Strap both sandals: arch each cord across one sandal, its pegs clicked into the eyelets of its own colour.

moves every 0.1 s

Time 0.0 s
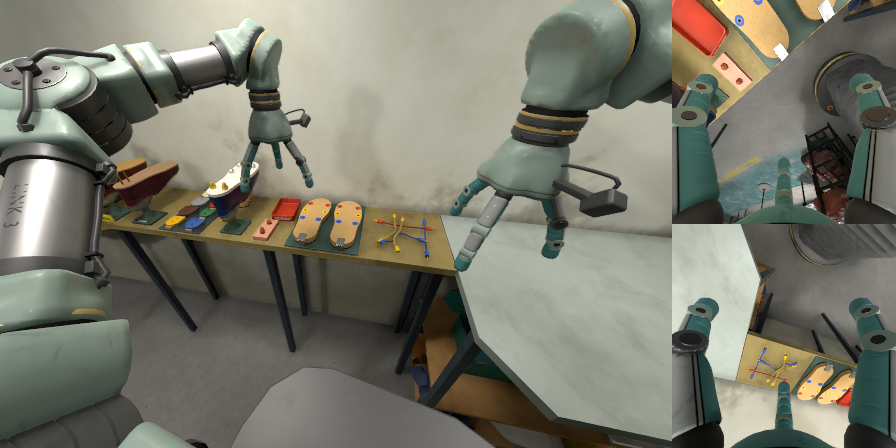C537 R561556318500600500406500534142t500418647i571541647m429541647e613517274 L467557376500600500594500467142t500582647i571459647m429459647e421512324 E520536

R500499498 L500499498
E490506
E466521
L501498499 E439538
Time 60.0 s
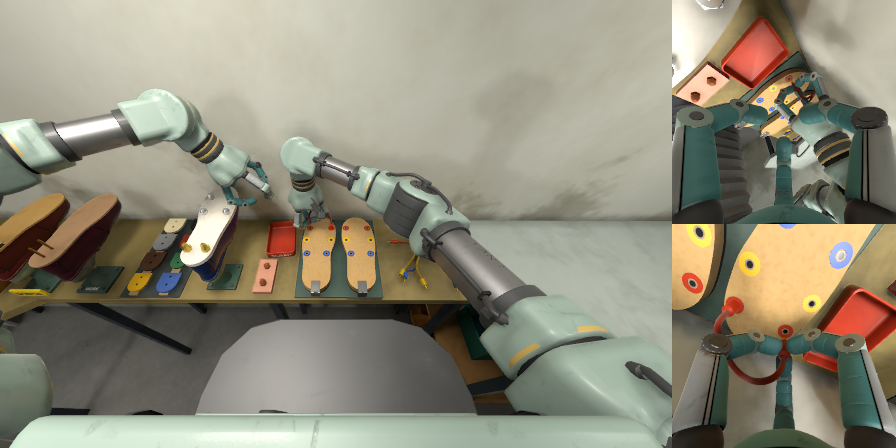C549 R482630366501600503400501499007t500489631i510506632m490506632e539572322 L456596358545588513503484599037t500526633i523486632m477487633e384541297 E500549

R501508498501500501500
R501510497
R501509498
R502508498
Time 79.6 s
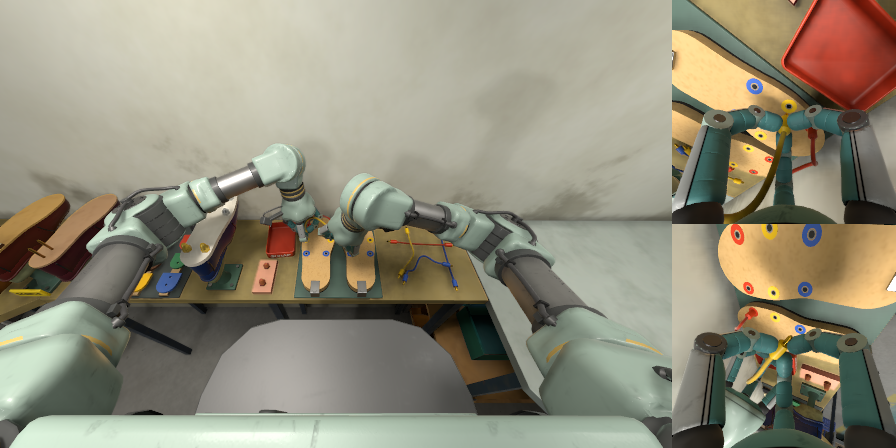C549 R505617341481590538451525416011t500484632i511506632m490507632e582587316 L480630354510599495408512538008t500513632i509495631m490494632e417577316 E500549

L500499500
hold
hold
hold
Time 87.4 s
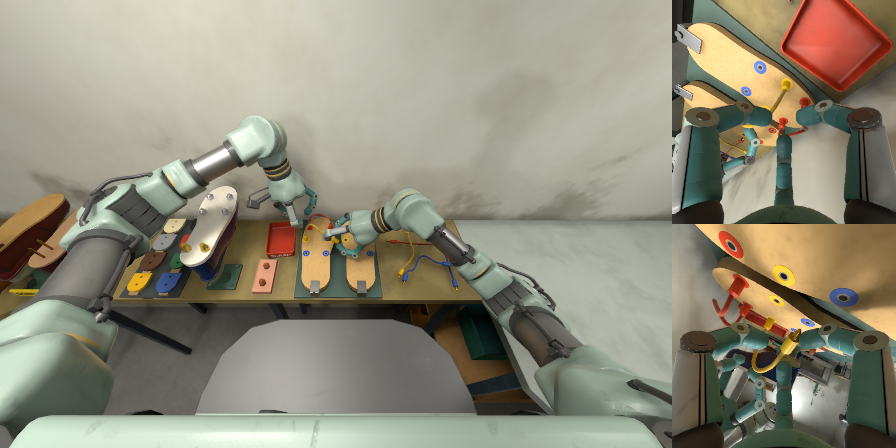C549 R500626346426566516484507401037t500474632i523513632m477513632e593612294 L478615356521598496410522539029t500523633i519489632m480489633e411571315 E500549

R512489495501500500500 L500496499499497499500
R522484492502499502500 L501493499497494499500
R530482489502498504500e526495487 L503491498495490498500
R533486485502497505500e528499480 L505490497494486497500
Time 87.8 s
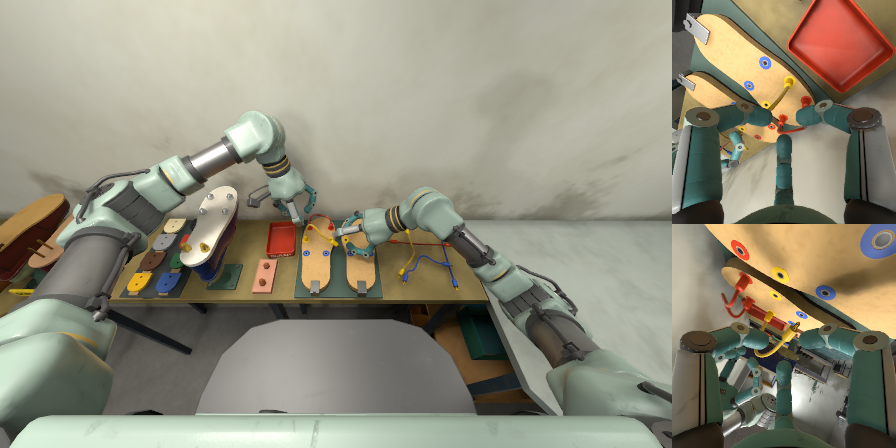C549 R508621344424563517485508401037t500474632i523513632m477513632e600610291 L478613356524597493408525530029t500523633i519489632m480489633e411569315 E500549

R531492483503497505500e526501476 L506491496493483497500
R527497483503497506500 L507492495493483497500
R523501484503498506500 L508493495492483497500
R520503484502498505500 L510494495492483497500
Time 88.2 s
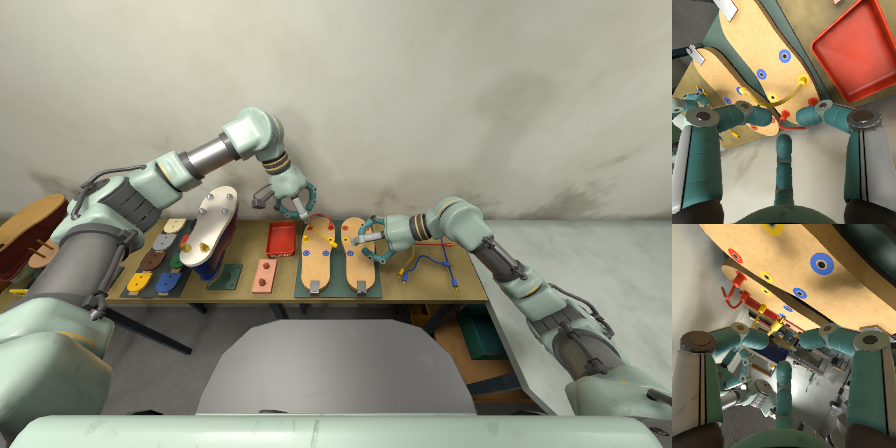C549 R518620338420557516488511401037t500474632i523513632m477513632e610611282 L481611355530595490405530506029t500523633i519489632m480489633e410567316 E500549

R518504485502498504500 L511494495492482497500
R517503487502498504500 L511495494492482497500
R515503488502498504500 L511495493492482496500
R511502491 L508496495494486497500e500504499
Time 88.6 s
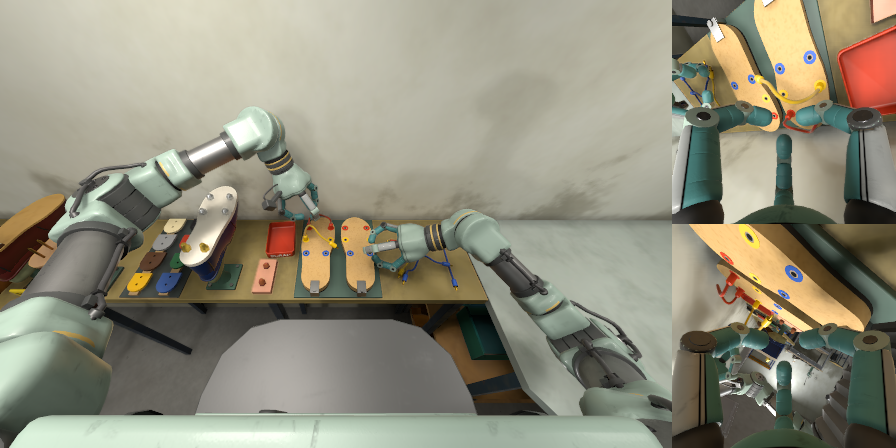C549 R524621334416553516490513401037t500474632i523513632m477513632e615611273 L485609353536593488408534482029t500523633i519489632m480489633e410566316 E500549

R506501494
L501499498
hold
hold
hold
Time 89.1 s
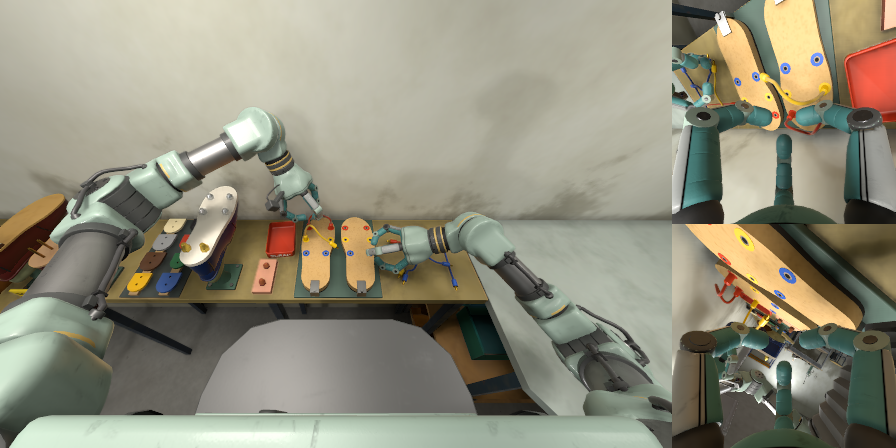C549 R525622333416552515490513401037t500474632i523513632m477513632e616611271 L486609353537592488409534478029t500523633i519489632m480489633e410567316 E500549

hold
R499498499
R498498499 L499498498
hold
hold
L499499499
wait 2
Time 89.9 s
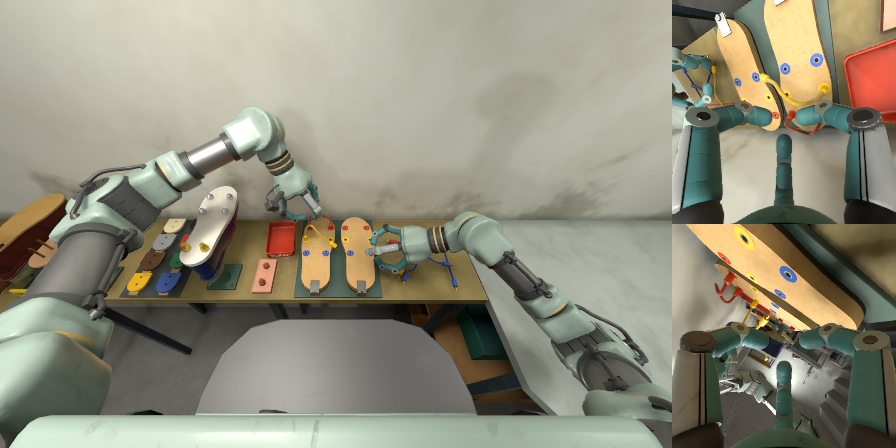C549 R525622333416552515490513401037t500474632i523513632m477513632e616611271 L486609352537592488409534478029t500523633i519489632m480489633e410567316 E500549

R489495503497502495500t500501501i499500500m501499500 L496494500500499498500
R479491508493504490500t500503499i496498498m504498498 L492490502501499497500
R471488511490506487500t500501500i499500500m501499500 L489487503501498496500
R471489511489506485500t500503499i497498499m503498499 L489488504501498496500
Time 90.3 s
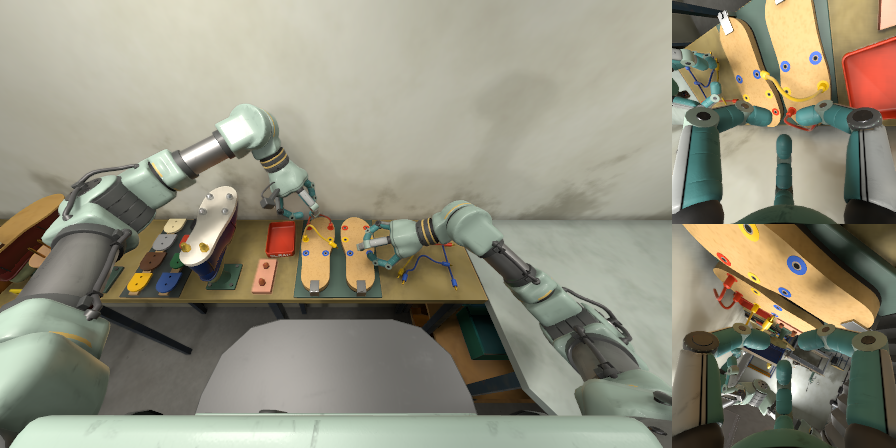C549 R519620335422561515487507401032t500476632i521512631m479512632e612608281 L484606353540591489410537477029t500523633i519489632m480489633e408566315 E500549

R471491510490506485500t500501501i499499501m501499501 L490488503501499496500
R472494510490507484500t500501500i499499500m502499500 L491489503502499497500
R472501509490507485500t500500501i500500501m500500501 L491489502502499497500
R472507508491506486500t500501499i498499499m502499499e463486536 L492489502501499497500
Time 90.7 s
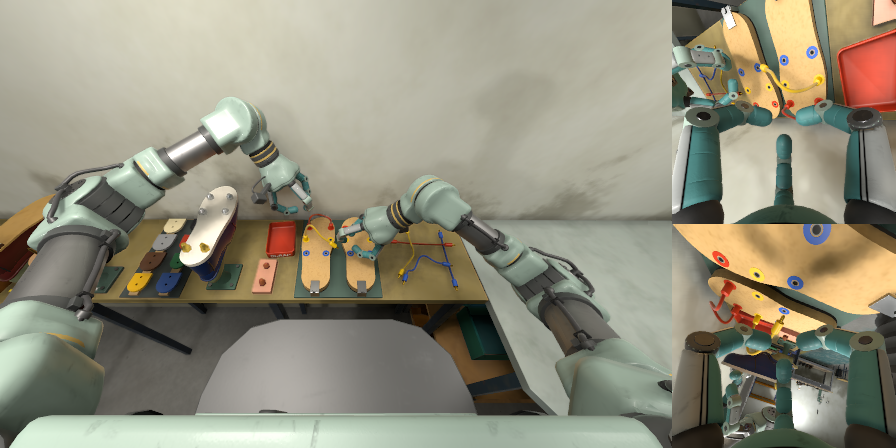C549 R509619339437577511479497402030t500477632i520511632m480511632e602599299 L481603355544589492412541476029t500523633i519489632m480489633e404565313 E500549

R476512506493504490500t500500501i500500501m500500501 L494491501501499498500
R482513503496503494500 L496494501
R491510501498502497500t500500501 L498496500500499499500
L500497499500500499500
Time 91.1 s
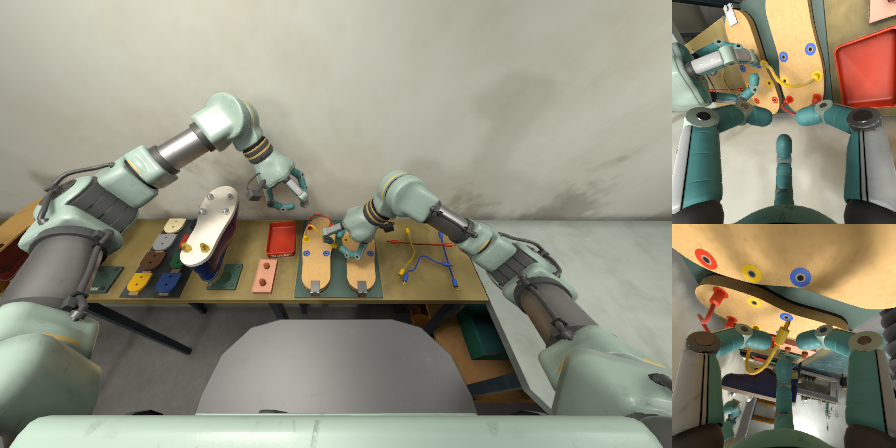C549 R502624341445583509474493404030t500477633i520511633m480511633e593598305 L479600356546588493413543475029t500523633i519489632m480489633e403565312 E500549

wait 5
L501499499
hold
hold
hold
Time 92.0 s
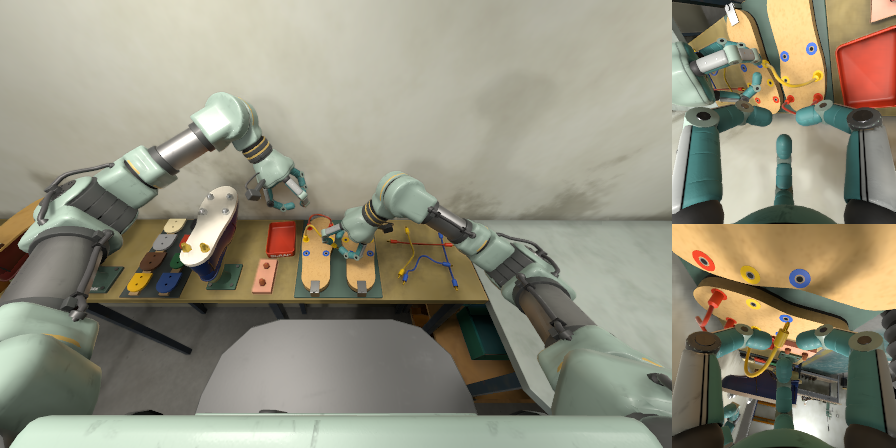C549 R502624341445583509474493404030t500477633i520511633m480511633e593598305 L479600356547588493413544475029t500523633i519489632m480489633e403565312 E500549

R498504499503498504500
R496509500506496508500
R494513500508494511500
R494512500508494512500
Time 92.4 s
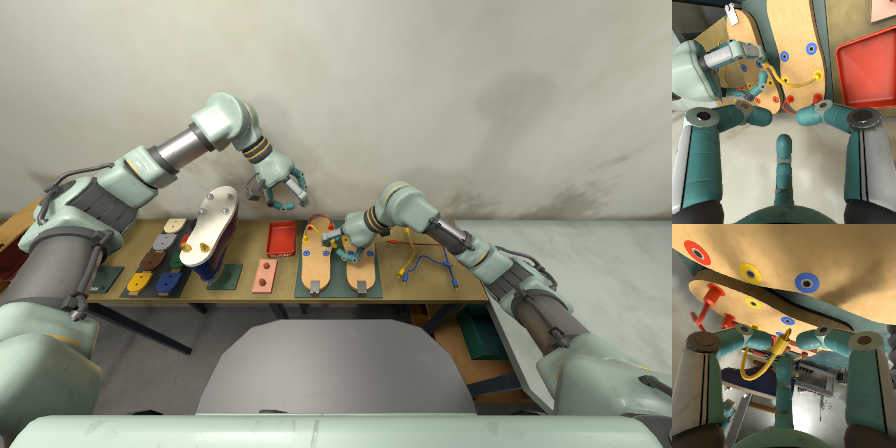C549 R500627341437577511480497402030t500477633i520511633m480511633e593604301 L479600356547588493413544475029t500523633i519489632m480489633e403565312 E500549

R496508499
hold
R499499499501500501500
hold
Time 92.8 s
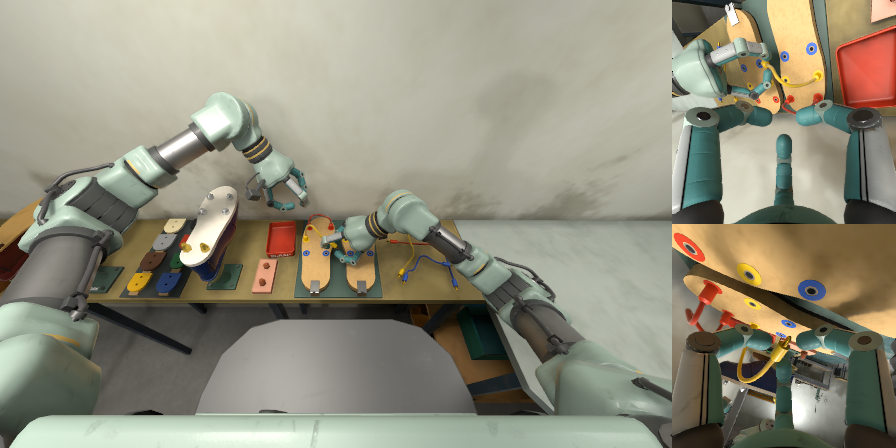C549 R499629341433573512482499402030t500477633i520511633m480511633e593609297 L479600356547588493413544475029t500523633i519489632m480489633e403565312 E500549

R500499499
Rt500505500i496498500m504498500
Ri496497500m505497500
Rt500505500i495497500
Rt500504500i495497500m505497500
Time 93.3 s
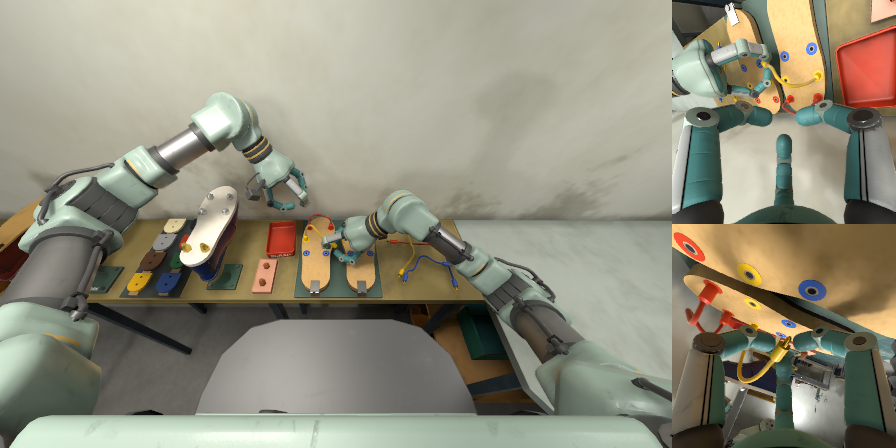C549 R499629341433573512482499402021t500482633i516509633m484509633e593609296 L479600356547588493413544475029t500523633i519489632m480489633e403565312 E500549

Rt500504500i495497500m505497500
Rt500501500i495497500m501500500
Rt500498499i498499500m500500499
Rt500502498i497499498m504497497
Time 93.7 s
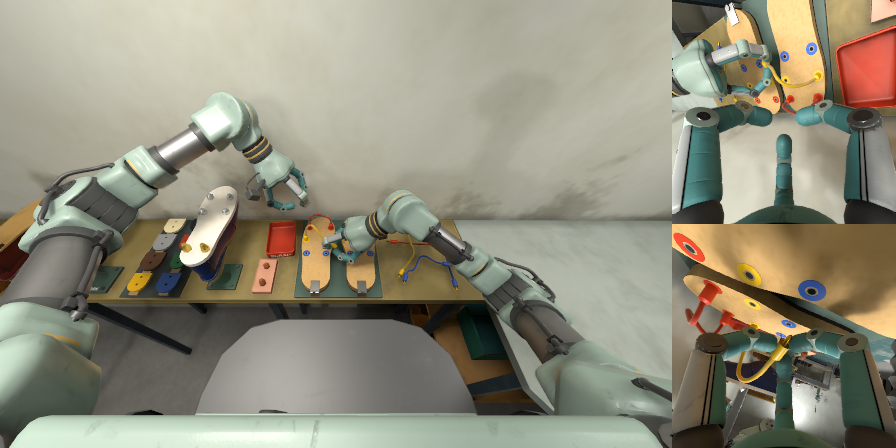C549 R499629341433573512482499402016t500483634i512507634m486509634e593609296 L479600356547588493413544475029t500523633i519489632m480489633e403565312 E500549

Rt500505497i495497496m507495495
Ri496498496
Ri496497497m505497497
Ri497497498
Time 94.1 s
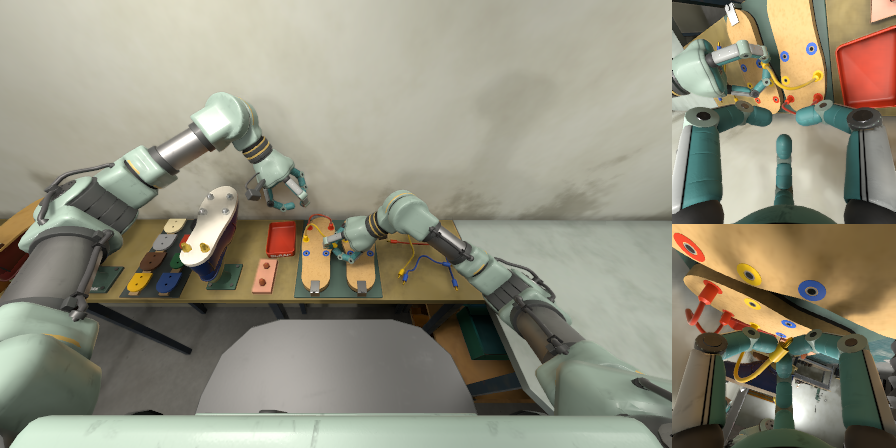C549 R499629341433573512482499402012t500484633i511507632m489507632e593609296 L479600356547588493413544475029t500523633i519489632m480489633e403565312 E500549

Rm503497498
hold
hold
R499490505502499505500
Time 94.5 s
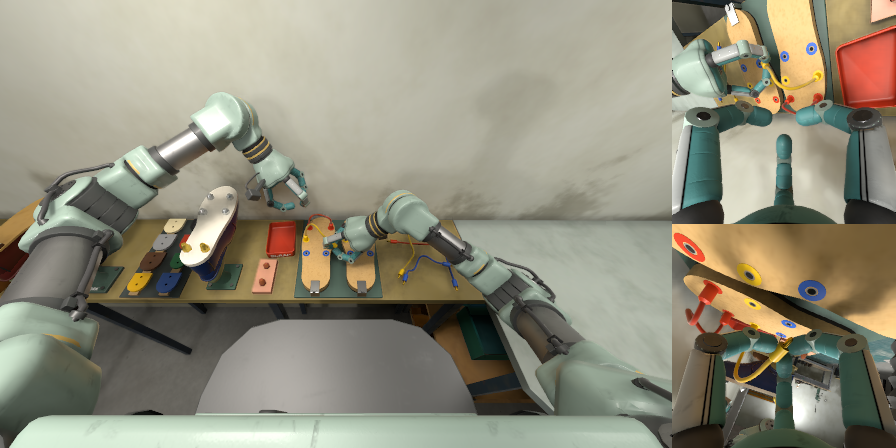C549 R499629341433573512482499402012t500484633i511507632m489507632e593609296 L479600356547588493413544475029t500523633i519489632m480489633e403565312 E500549

R498482511503498511500i498496498m502497499
R497478515504498515500
R494480515505498516500
R489489512505498514500
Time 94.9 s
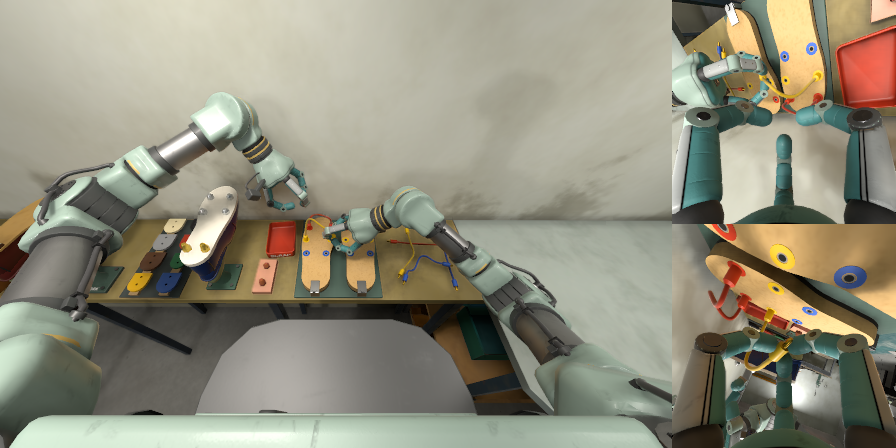C549 R497622346422561513485501401012t500484633i511507632m488507632e593611295 L479600356547588493413544475029t500523633i519489632m480489633e403565312 E500549

R484498508504499512500
R487502504t500505497
R493501501
R499499500501500501500
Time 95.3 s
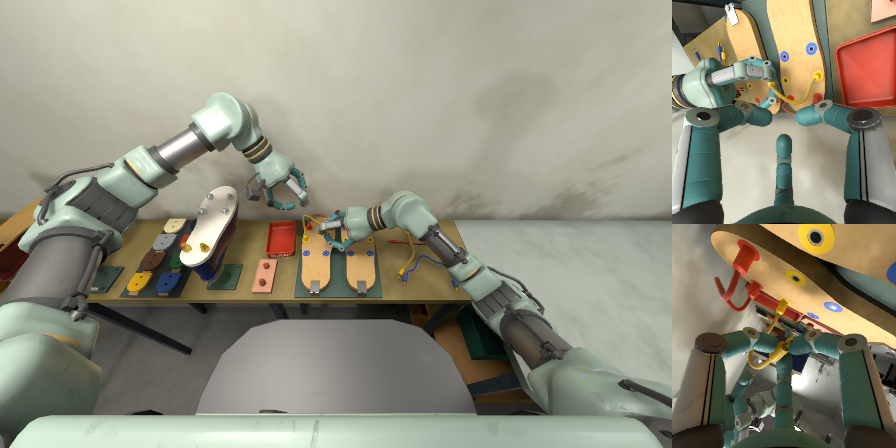C549 R493622349416552514485503401012t500484633i511507632m489507633e589615293 L479600356547588493413544475029t500523633i519489632m480489633e403565312 E500549

R501500498e497503498
R505504492500501497500e501503497
R509509486499502494500
R512513481498502492500
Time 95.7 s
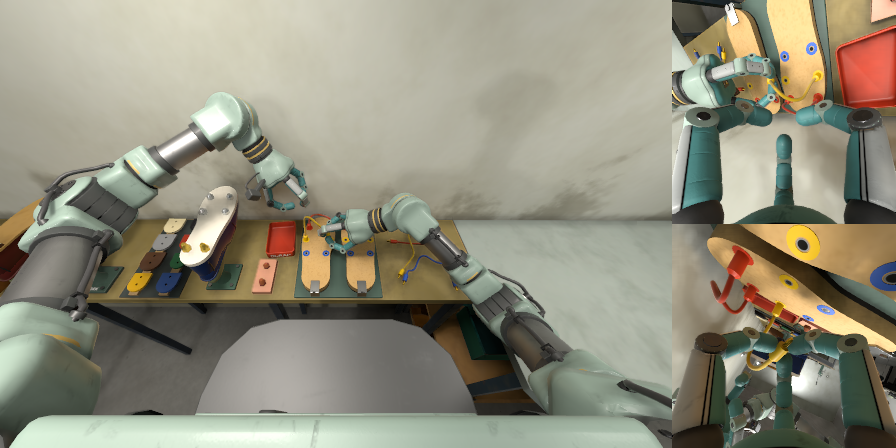C549 R494624347417554515485503401012t500484633i511507632m489507632e590616292 L479600356547588492413544475029t500523633i519489632m480489633e403565312 E500549

R512513481498502492500t500506496i499496498m502496498
R508508487498501494500
hold
R501499498
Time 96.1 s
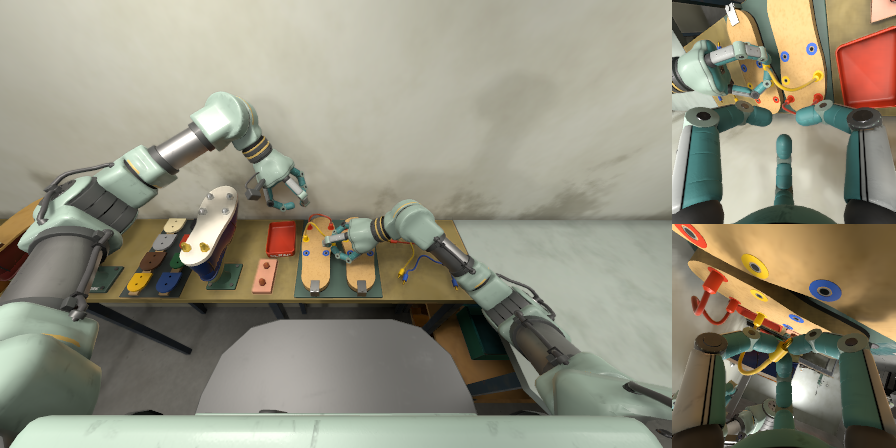C549 R498628342422561515483502401012t500484632i511506631m488507632e593615290 L479600356547588493413544475029t500523633i519489632m480489633e403565312 E500549

hold
hold
Rt500504498i499497499m501497499
Rt500501500i500499500m501499500
Rt500499500i501500500m499500500
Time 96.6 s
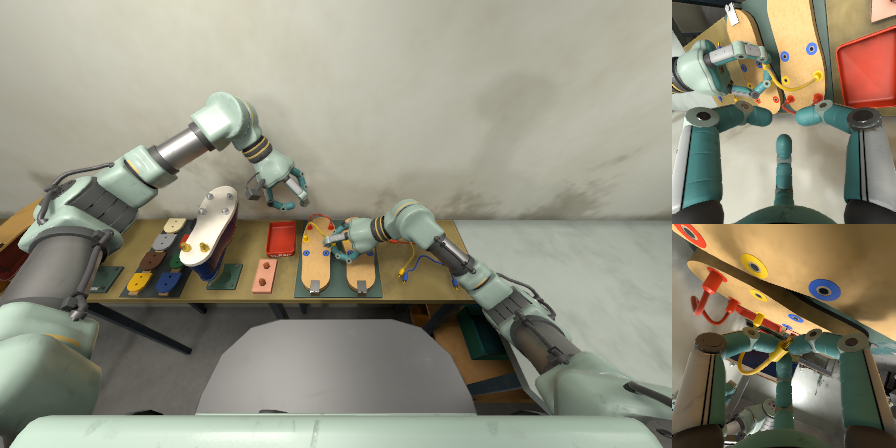C549 R498628342422561514483502401013t500483633i511507632m488507633e594615290 L479600356547588493413544475029t500523633i519489632m480489633e403565312 E500549

R500499499t500498500i502501500m498501500
Rt500497499i503502499m497502499
Rt500496499i504502500m496502500
Rt500490500i510506501m490506500
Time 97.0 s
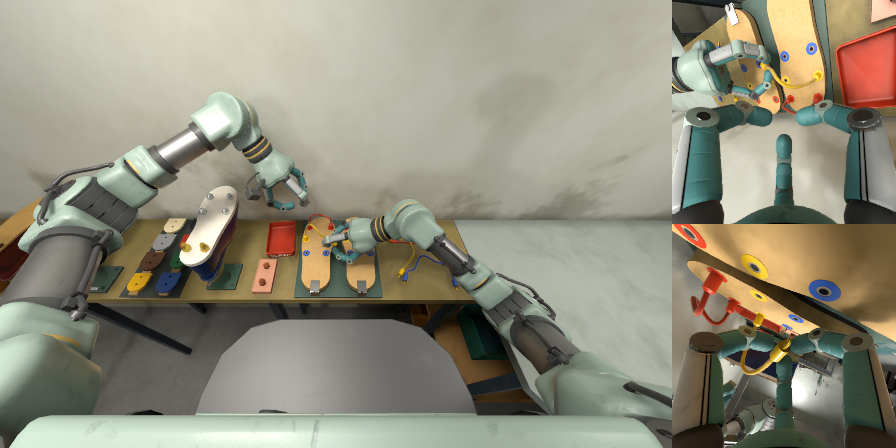C549 R498628342422561514483502401021t500479632i514508631m485509632e594615290 L479600356547588493413544475029t500523633i519489632m480489633e403565312 E500549

Rt500493500m491505500
hold
hold
hold
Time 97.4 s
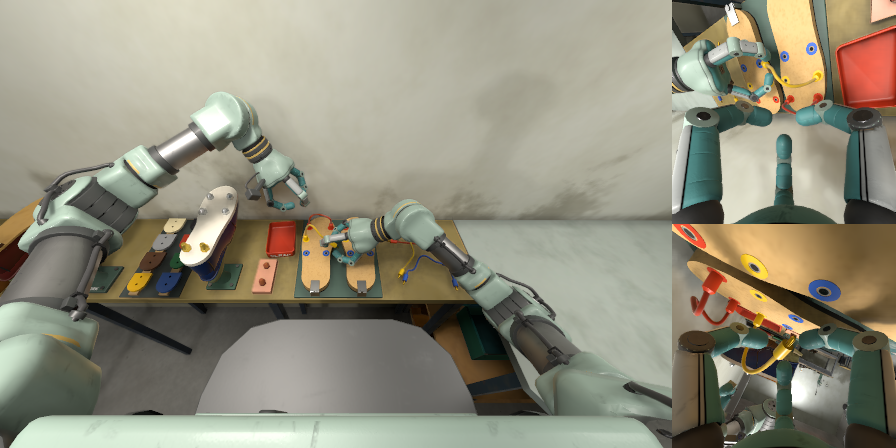C549 R498628342422561514483502401037t500473632i522513632m477513632e594615290 L479600356547588493413544475029t500523633i519489632m480489633e403565312 E500549

hold
R502497499 L501498498
R509490498499499501500 L503495497500499501500
R518483497 L506492494500498502500
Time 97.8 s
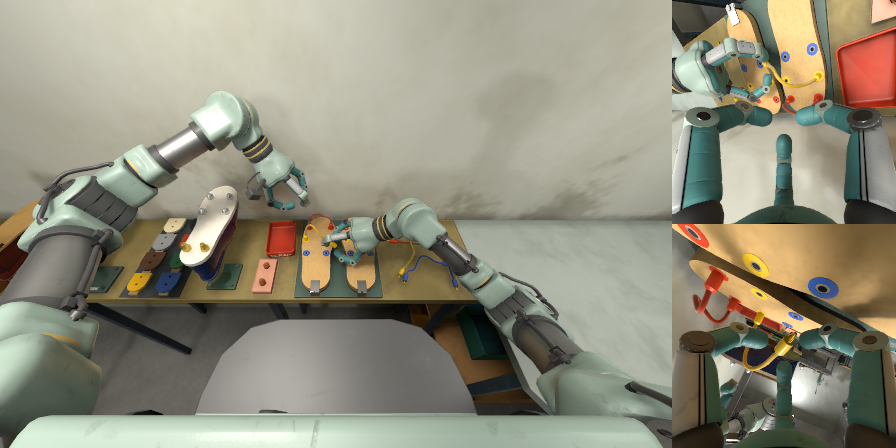C549 R500626342422561514484501401037t500473632i523513633m477514632e595615290 L480599355546588493413543475029t500523633i519489632m480489633e403565312 E500549

R526481497499497502500 L515496487500497504500
R531485497500496502500 L525505478500495506500
R535490499502496502500 L535517470499494508500
R537493500504497502500 L538523468499494508500
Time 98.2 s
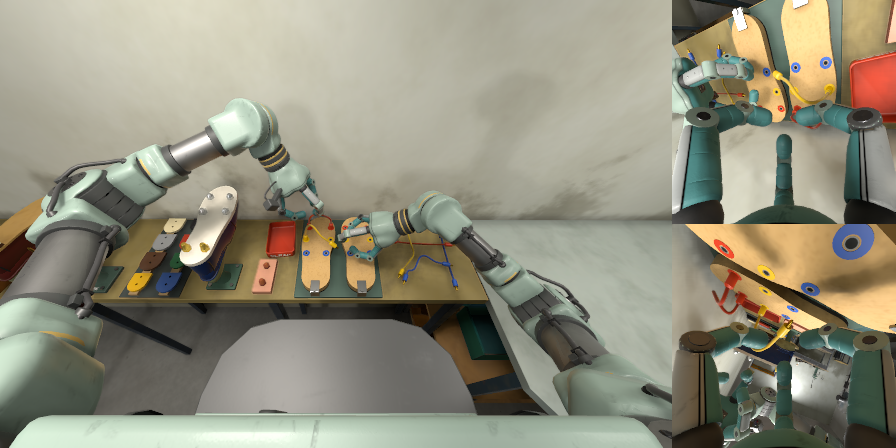C549 R511621342420559511488502401037t500473632i523513633m477514632e604610288 L489603348539592495412536469029t500523633i519489632m480489633e406563314 E500549

R540493499504497502500e524494483 L534526472499494507500
R540491498503498502500 L525524478500495506500
R528492498502498502500 L514515487
R512496499501499501500
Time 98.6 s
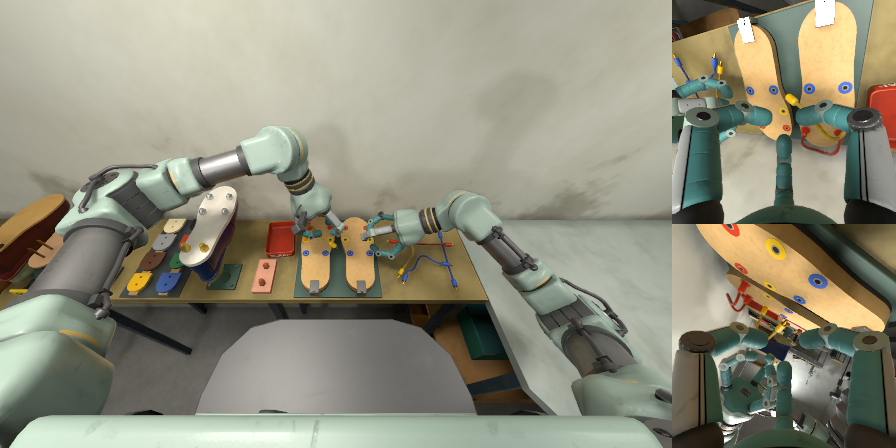C549 R523619341418556511490505401037t500473632i523513633m477514632e612607282 L497611341533594497412530464029t500523633i519489632m480489633e412565317 E500549

R501498499 L500501498500499500500
hold
hold
hold
R500499499
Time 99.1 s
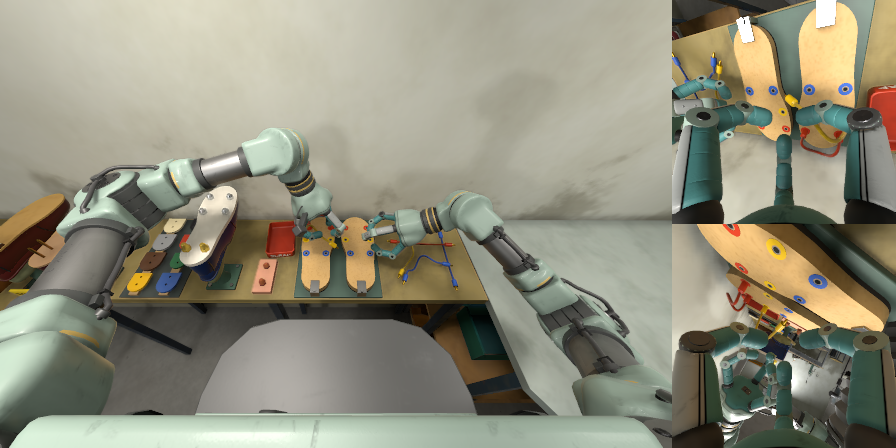C549 R523619341418556511491505401037t500473632i523513633m477514632e613607282 L497611341533594497412530463029t500523633i519489632m480489633e413565317 E500549

R501496499 L500499499498497499500t500503500i503498501m497498500
R502489499501500501500 L501502500496491498500
R503487498502499503500 L502505500493485498500
R505491498502499503500 L503506500492482497500i501499500
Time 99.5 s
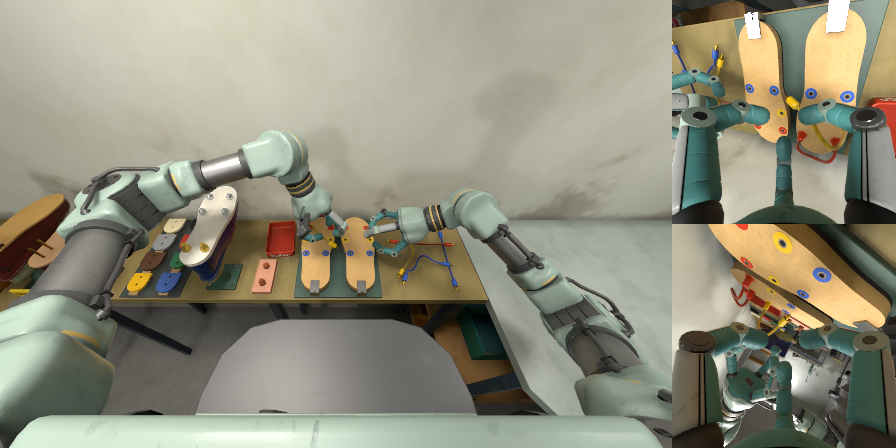C549 R524616341417554511491507401037t500473632i523513633m477514632e614606282 L498613341536593495418529451035t500525633i522487633m478487633e413566317 E500549

R506499497502499503500 L503506500492481497500e500510498
R507502497502499503500 L502506500492481497500
R507504497502499504500 L502507500492481497500
R508506497502499504500 L501509500492481496500
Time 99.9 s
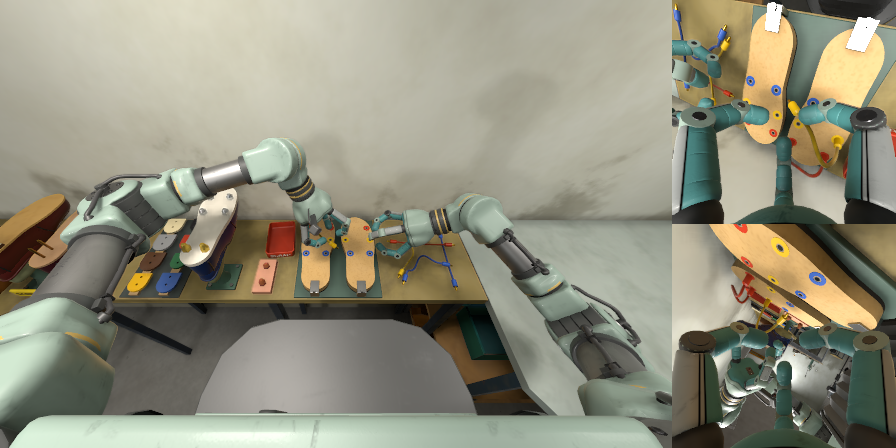C549 R527617341414550511492508401037t500473632i523513633m477514632e615608279 L499616342540591495433525430035t500526633i522487633m477487633e412569316 E500549

R507505497 L499512501493485497500
L497517501
L496521501499497499500
L496522502
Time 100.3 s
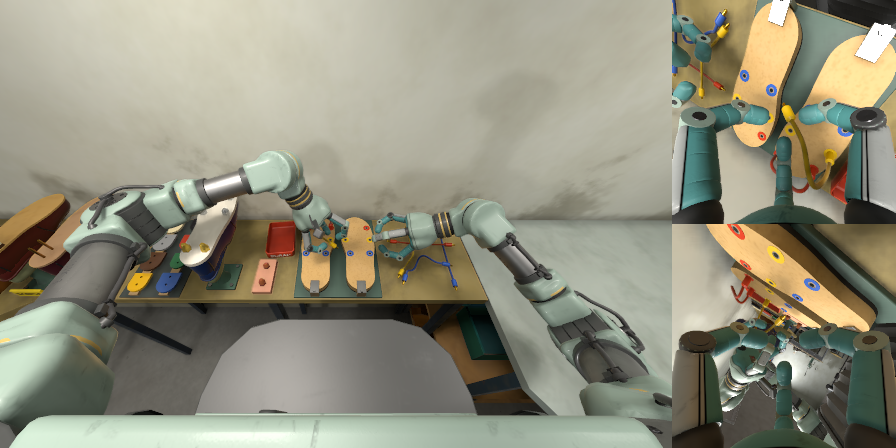C549 R528618340413549511492509401037t500473632i523513633m477514632e615609276 L499622342543590495442523422035t500526633i522487633m477487633e410574314 E500549

L496518501
L498510500
hold
hold
hold
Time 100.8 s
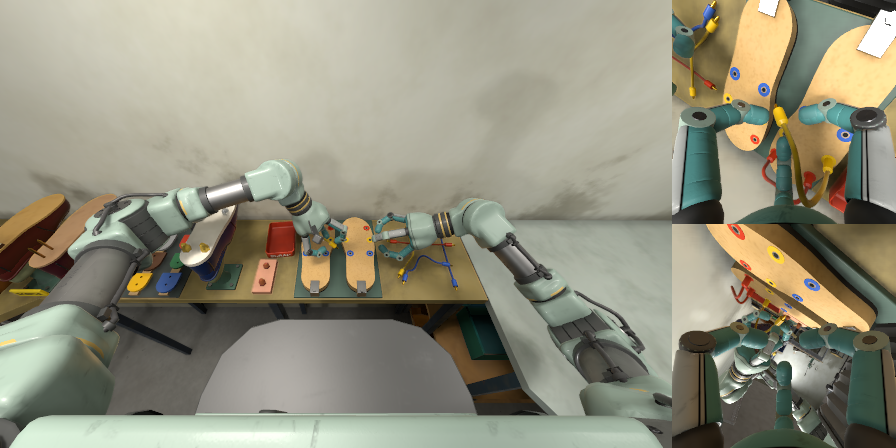C549 R528618340414549511492509401037t500473632i523513633m477514632e616609276 L498626343543590495442524422035t500526633i522487633m477487633e410577313 E500549

hold
L499498499
R499499499
R498499499
L499498499
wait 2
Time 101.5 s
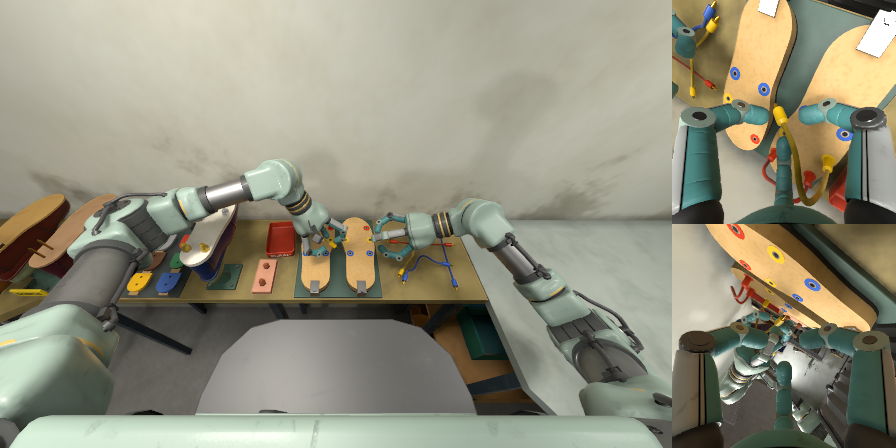C549 R528618340414549511492509401037t500473632i523513633m477514632e615609276 L498626343543590495442524422035t500526633i522487633m477487633e410577313 E500549

hold
L503503498500500499500t500494500i496503500m504502500
L506506498500501498500
L506506498i496503500m504502500
L503502498t500497500i495503500m504503500
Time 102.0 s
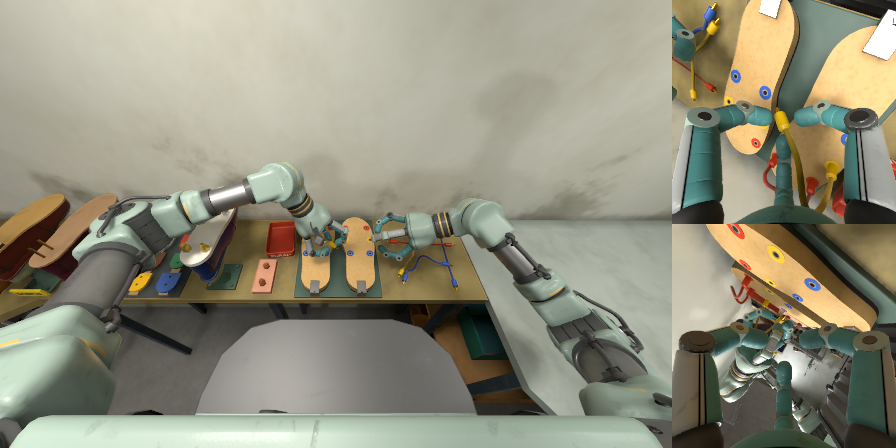C549 R528618340414549511492509401037t500473632i523513633m477514632e615609277 L500628343545589495442525423027t500520633i519490633m481489633e411579313 E500549

Lt500497500i495502500m504503500
Lt500497500i495502500m504503500
Lt500496500i495503500m505502500
Lt500496500i495503500m505502500
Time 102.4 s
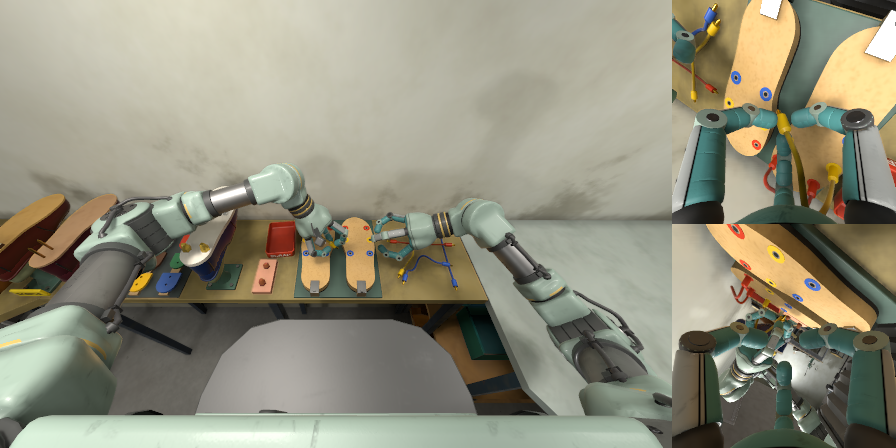C549 R528618340414549511492509401037t500473632i523513633m477514632e615609277 L500628342545589495442525423017t500517633i513492633m485492633e411579313 E500549

Lt500496500i495503500m505502500
Lt500496500i495503500m504503500
Lt500500499i499501499m501501499
Lt500494495i491505492m509505493
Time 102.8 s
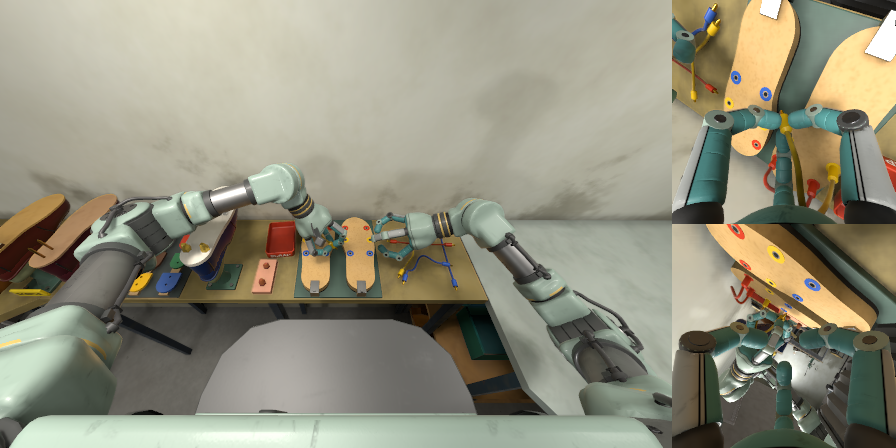C549 R528618340414549511492509401037t500473632i523513633m477514632e615609276 L500628342545589495442525423010t500514634i510494634m488493634e411579313 E500549

Lt500488490i484510484m516509485
Lt500484487i479512478m521512480
Lt500485489i480512480m519512482
Lm519512483
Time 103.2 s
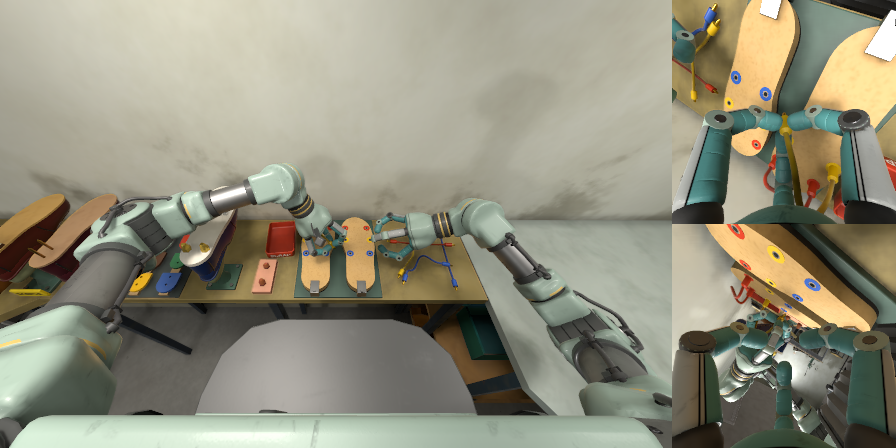C549 R528618340414549511492509401037t500473632i523513633m477514632e615609276 L500628342545589495442525423008t500513631i509495632m490494631e411579313 E500549

hold
hold
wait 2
L500498502501496506500
L500497506501492512500
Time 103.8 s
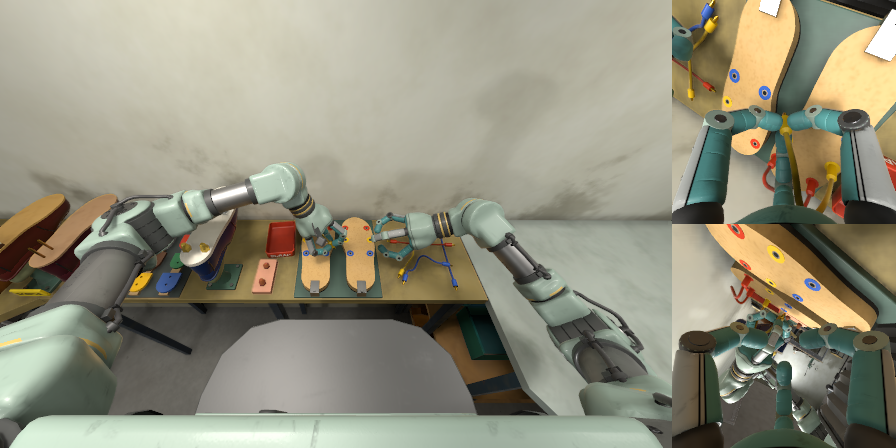C549 R528618340414549511492509401037t500473632i523513633m477514632e616609276 L500628343542591496443523421008t500513631i509495632m490494631e412578314 E500549

L500496510501490517500
L499496512501489518500
L499497514501489519500
L498497515501489518500
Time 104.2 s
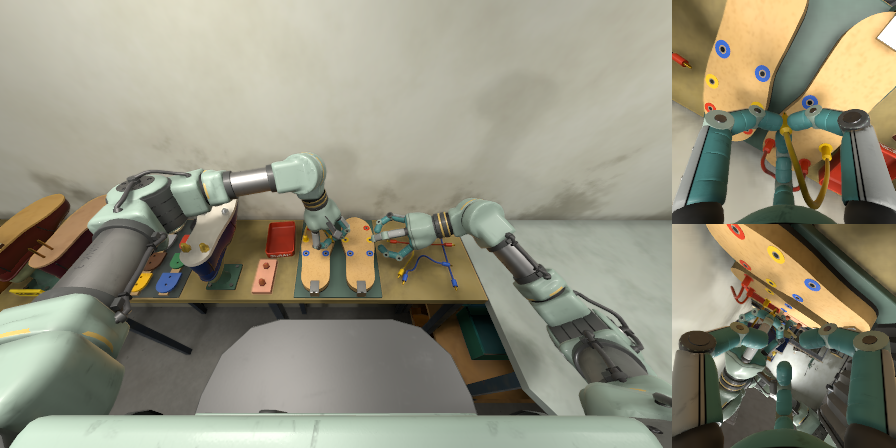C549 R528618340414549511492509401037t500473632i523513633m477514632e615609276 L499628348520598501450511414008t500513631i509495632m490494631e421569320 E500549

L499498514501489518500
L498500514501489518500
L499504512501490518500
L499506510501490517500
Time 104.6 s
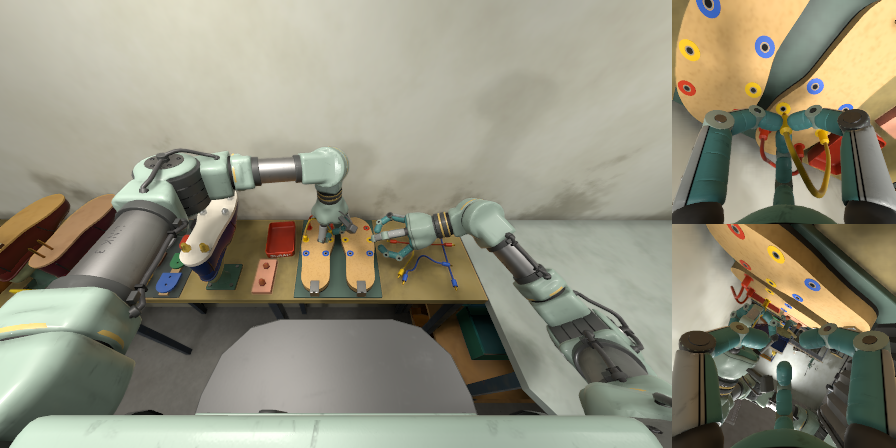C549 R528618340414549511492509401037t500473632i523513633m477514632e615609276 L498629353497600503461501408008t500513631i509495632m490494631e434561324 E500549

L500504505501494512500
L499501501500497506500
hold
hold
